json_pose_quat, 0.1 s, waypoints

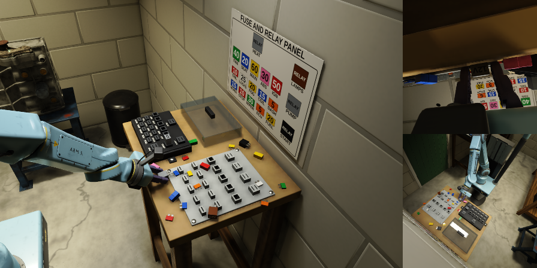R 558 22 864, 77 4 -64, -5 100 0, 30. Base. Camera 426 -566 1509, 31 71 -63, 92 -40 0
{"arm": {"position": [0.558, 0.022, 0.864], "rotation": [0.424, -0.021, 0.905, 0.010], "gripper": 0.030}, "base": [0.000, 0.000, 0.000]}

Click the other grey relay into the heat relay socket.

{"arm": {"position": [0.558, 0.025, 0.862], "rotation": [0.420, -0.024, 0.907, 0.012], "gripper": 0.000}, "base": [0.001, 0.000, 0.000]}
